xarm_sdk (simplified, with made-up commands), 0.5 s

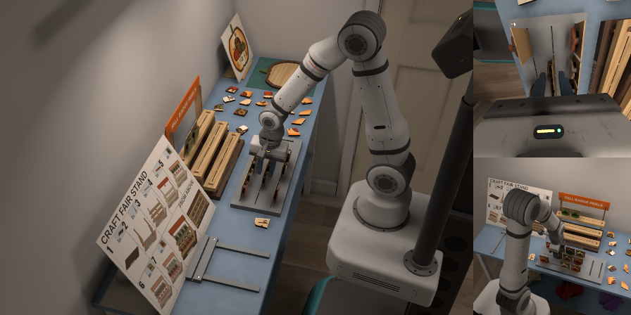R 430 -18 862, 8 0 -100, 99 13 8, 26. Camera 1 1181 2010, 31 -69 -65, -92 -40 -1
arm.set_servo_cartesian([430.3, -17.5, 862.3, 175.4, 0.8, 97.6])
arm.set_gripper_position(198)

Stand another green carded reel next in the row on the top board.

arm.set_servo_cartesian([430.7, -17.5, 858.4, 175.3, 0.7, 97.6])
arm.set_gripper_position(0)
